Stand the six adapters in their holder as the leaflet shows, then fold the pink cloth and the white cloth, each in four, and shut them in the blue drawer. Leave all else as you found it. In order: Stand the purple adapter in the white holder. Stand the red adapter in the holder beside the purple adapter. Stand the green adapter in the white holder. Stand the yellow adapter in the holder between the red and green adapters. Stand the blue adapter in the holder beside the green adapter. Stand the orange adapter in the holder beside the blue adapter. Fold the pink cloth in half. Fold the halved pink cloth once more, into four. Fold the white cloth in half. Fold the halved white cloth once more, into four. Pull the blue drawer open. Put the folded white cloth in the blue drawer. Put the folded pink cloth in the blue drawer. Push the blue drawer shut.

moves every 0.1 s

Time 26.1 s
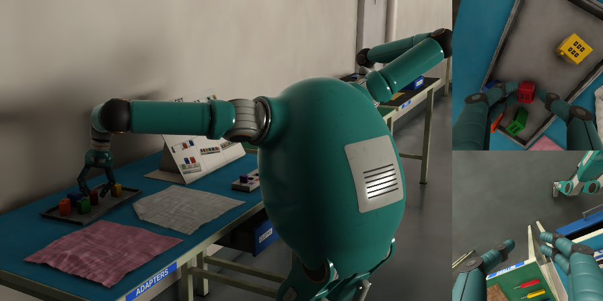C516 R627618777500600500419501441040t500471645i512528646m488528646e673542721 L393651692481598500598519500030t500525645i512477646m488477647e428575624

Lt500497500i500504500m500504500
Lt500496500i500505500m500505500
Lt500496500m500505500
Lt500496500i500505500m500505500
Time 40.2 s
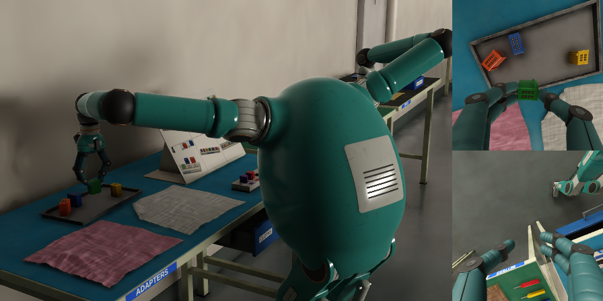C516 R627618777500600500419501441040t500471645i512528646m488528646e673542720 L398636680499600500576501565030t500524645i512477646m488477646e431567614

L549500529500530499500
L553500531500531499500
L554500531501532500500e496503515
L555500531501533499500e494503520
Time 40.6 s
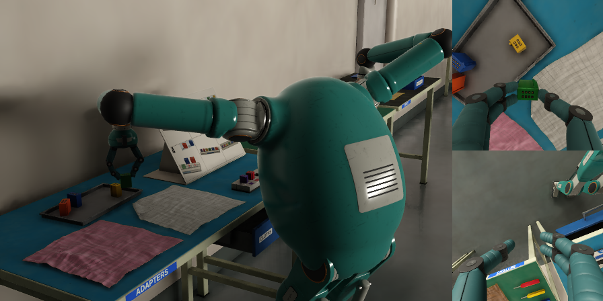C516 R627618777500600500419501441040t500471645i512528646m488528646e673542721 L421636693499600500598501522030t500524645i512477646m488477646e430568618

L554500531500532499500e494506526
L554501531500532499500e494508532
L554500531500532500500
L554500530500532500500
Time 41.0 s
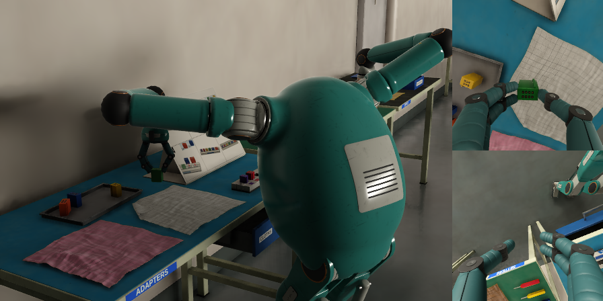C516 R627618777501600500419501441040t500471645i512528646m488528646e673542721 L445636706499600500597501474030t500524645i512477646m488477646e427571631

L555499531500532499500
L554499531500531499500
L554499531501532499500
L554499530501532499500e511507553
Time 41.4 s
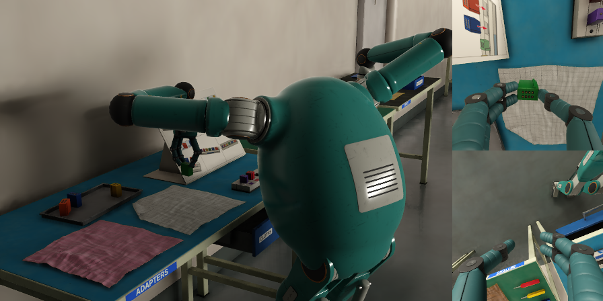C516 R627618777501600500419501441040t500471645i512528646m488528646e673542721 L468635719500600501573500432030t500524645i512477646m488477646e428576652

L555499531500532500500e516504556
L553498531500531500500
L553497530501532499500
L554498529501532499500
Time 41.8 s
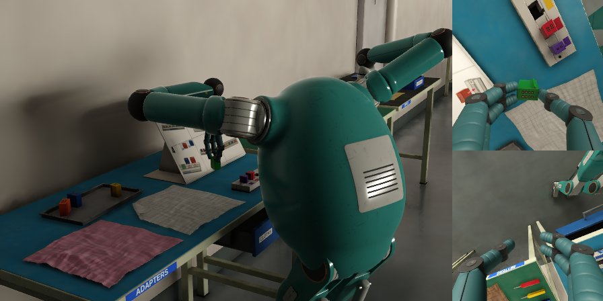C516 R627618777501600500419501441040t500471645i512528646m488528646e673542721 L492634732501600500533500405030t500524645i512477646m488477646e437578676

L554498530501532499500
L553500531500532500500
L553504530500532500500
L552508529501532500500
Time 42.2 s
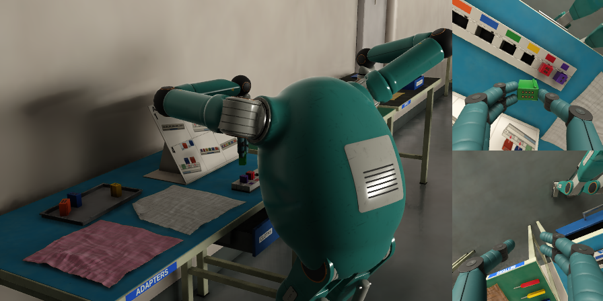C516 R627618777501600500419501441040t500471645i512528646m488528646e673542721 L515635745501600499485499401030t500524645i512477646m488477646e454580697

L547514526501531499500
L541518523501528499500
L530517517501521500500
L519512511501514500500
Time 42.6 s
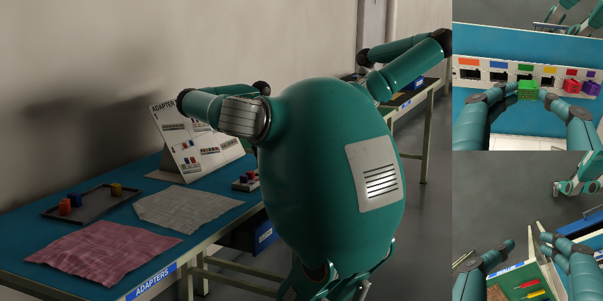C516 R627618777500600500419501441040t500471645i512528646m488528646e673542721 L531642754501600499450500413030t500524645i512477646m488477646e470584708

L509506505501507499500
hold
hold
hold
hold
